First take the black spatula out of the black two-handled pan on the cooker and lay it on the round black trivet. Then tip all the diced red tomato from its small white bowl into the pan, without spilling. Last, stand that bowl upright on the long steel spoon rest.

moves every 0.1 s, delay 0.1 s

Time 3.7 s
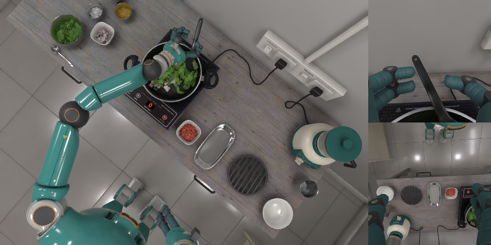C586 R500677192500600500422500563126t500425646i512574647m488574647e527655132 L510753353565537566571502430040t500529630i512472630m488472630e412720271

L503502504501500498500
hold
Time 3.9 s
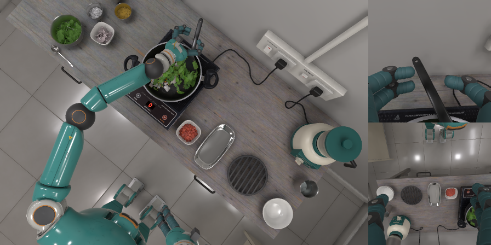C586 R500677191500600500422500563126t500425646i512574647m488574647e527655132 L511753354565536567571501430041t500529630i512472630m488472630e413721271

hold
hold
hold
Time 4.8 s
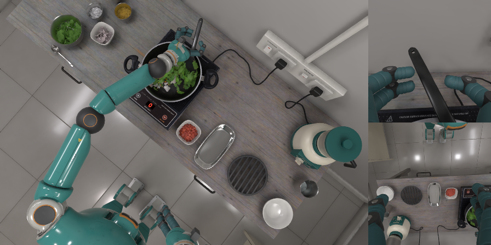C586 R500677191500600500422500563126t500425646i512574647m488574647e527655132 L513763356565538566571500430041t500529630i512472630m488472630e421727267

L502507501
hold
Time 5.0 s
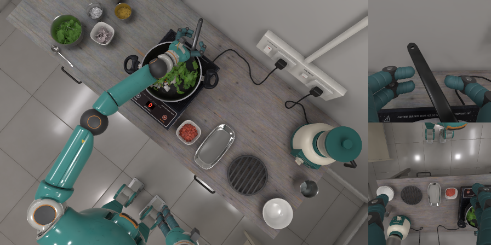C586 R500677191500600500422500563126t500425646i512574647m488574647e527655132 L514765356565538566571500430041t500529630i512472630m488472630e423729267

hold
hold
L499499500t500495500i500505500m500505500
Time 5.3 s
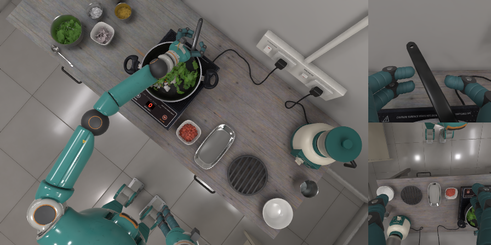C586 R500677191500600500422500563126t500425646i512574647m488574647e527655132 L514765356565538566571500430041t500529630i512472630m488472630e423729267

L499498500
Lt500495500
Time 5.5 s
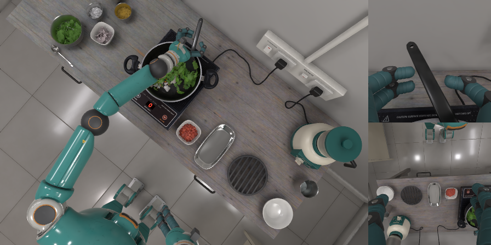C586 R500677191500600500422500563126t500425646i512574647m488574647e527655132 L514765356565538566571500430037t500528630i512474630m488474630e423728267

Lt500497500i500505501m500505501
Li500504501m500504501
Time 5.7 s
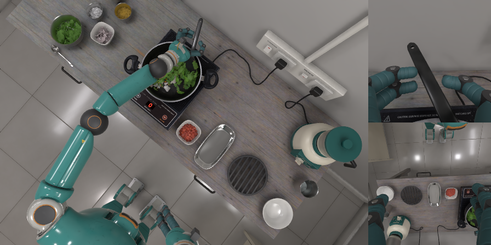C586 R500677191500600500422500563126t500425646i512574647m488574647e527655132 L514764356565538566571500430031t500525630i512476630m488476630e422728267

Lt500498500i500505500m500505500
Lt500497500i500505500m500505500
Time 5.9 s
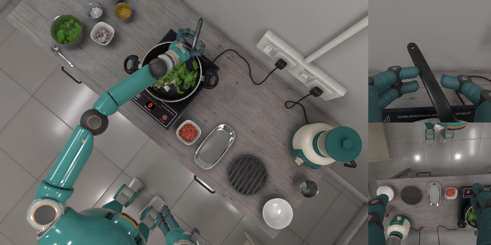C586 R500677191500600500422500563126t500425646i512574647m488574647e527655132 L514764356565538566571500430028t500524630i512479631m488479631e422728267

Lt500496500i500505500m500505500
Lt500496500i500505500m500505500
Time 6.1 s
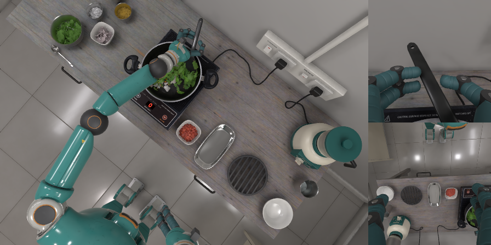C586 R500677191500600500422500563126t500425646i512574647m488574647e527655132 L514764356565538566571500430023t500522630i512482631m488482631e422728267

Lt500496500i500505500m500505500
Lt500496500i500505500m500505500
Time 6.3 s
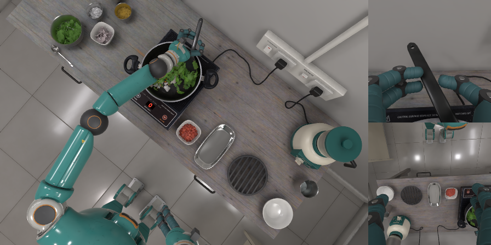C586 R500677191500600500422500563126t500425646i512574647m488574647e527655132 L514764356565538566571500430018t500520630i512484631m488484631e422728267

Lt500496500i500505500m500505500
Lt500501500i500505500m500503500
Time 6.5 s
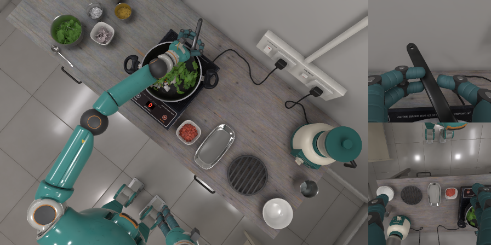C586 R500677191500600500422500563126t500425646i512574647m488574647e527655132 L514764356565538566571500430014t500518630i512487631m488487631e422728267

Li500505499m500500499
Lt500502499i500505500
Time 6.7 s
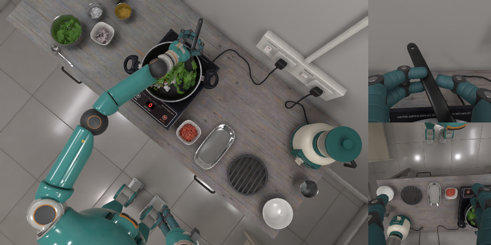C586 R500677191500600500422500563126t500425646i512574647m488574647e527655132 L514764356565538566571500430012t500518630i512490631m488488631e422728267

Li500505500
Lt500496498i500500499m500502499
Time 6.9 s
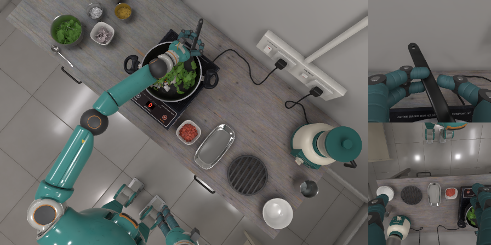C586 R500677191500600500422500563126t500425646i512574647m488574647e527655132 L514764356565538566571500430012t500519630i512493631m488488630e422728267

Lt500493497i500501498m500505498
Lt500490496i500504497m500508497
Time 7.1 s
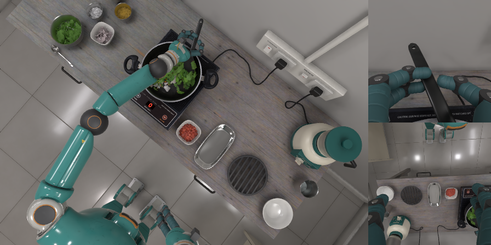C586 R500677191500600500422500563126t500425646i512574647m488574647e527655132 L514764356565538566571500430010t500518629i512494630m488488630e422728267

Lt500490495i500506496m500509496
Li500505497
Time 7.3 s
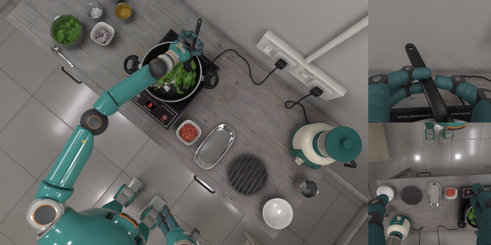C586 R500677191500600500422500563126t500425646i512574647m488574647e527655132 L514764356565538566571500430001t500512627i512496628m488492629e423728267

Lt500494498i500505498m500506498
Lt500495499m500505498
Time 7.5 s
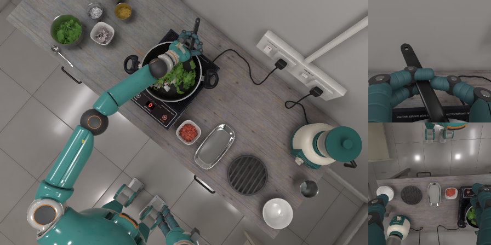C586 R500677191500600500422500563126t500425646i512574647m488574647e527655132 L514764356565538566571500430000t500508625i512498627m488495628e423728267

Li500504500m500505499
Lt500495499i500505499m500505498
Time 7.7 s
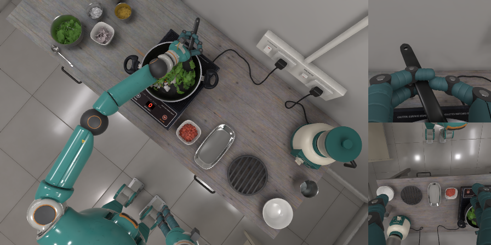C586 R500677191500600500422500563126t500425646i512574647m488574647e527655132 L514764356565538566571500430000t500507625i512499627m488497628e423728267

Lm500505498
Lt500495498i500505498m500506498
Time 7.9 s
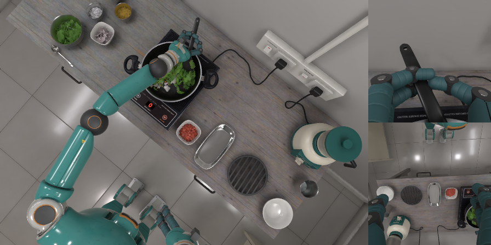C586 R500677191500600500422500563126t500425646i512574647m488574647e527655132 L514764356565538566571500430000t500507626i512500628m488497628e423728267

Lt500494498i500505498
Li500506497m500506497
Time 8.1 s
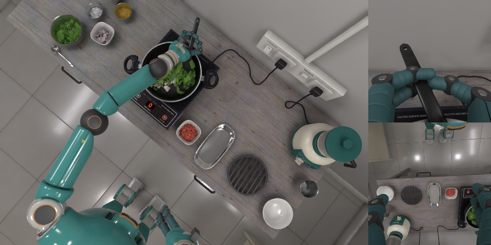C586 R500677191500600500422500563126t500425646i512574647m488574647e527655132 L514764356565538566571500430000t500506626i512500628m488498629e423728267

Lm500506497
Lt500494497i500507497
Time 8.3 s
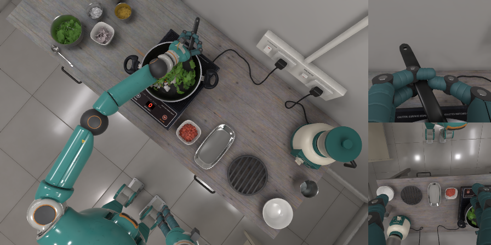C586 R500677191500600500422500563126t500425646i512574647m488574647e527655132 L514764356565538566571500430000t500506627i512500629m488498629e423728267

hold
hold
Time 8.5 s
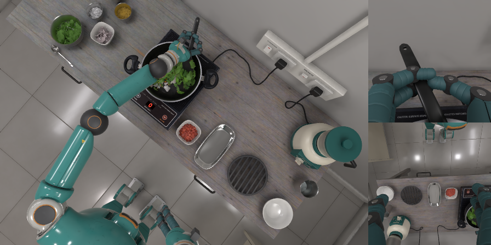C586 R500677191500600500422500563126t500425646i512574647m488574647e527655132 L514764356565538566571500430000t500506627i512500629m488498629e423728267

Lt500493496m500507496
hold
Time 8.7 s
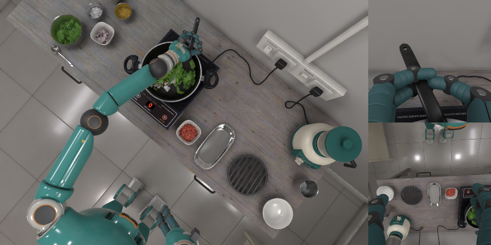C586 R500677191500600500422500563126t500425646i512574647m488574647e527655132 L514764356565538566571500430000t500506627i512501629m488499629e423728267

hold
Li500507496
